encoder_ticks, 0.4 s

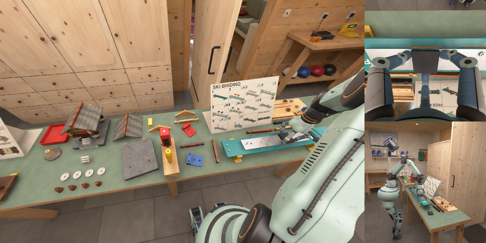R joints 51 35 94 6 46 -115, 320 -421 84, -1 -1 -100, 50 87 -2, 63, tips 0 -40 147, 36 20 147, -32 18 147. Torso joints 283. Base. Head -9 52. Camera 47 199 678, 61 -9 -78, -15 -99 0
2629,2441,3122,2121,2577,734,63,0,-40,147,36,20,147,-32,18,147,283,0,0,2048,1950,2635

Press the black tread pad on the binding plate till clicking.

2629,2441,3122,2120,2576,735,74,0,-45,147,39,22,147,-40,23,147,283,0,0,2048,1951,2635
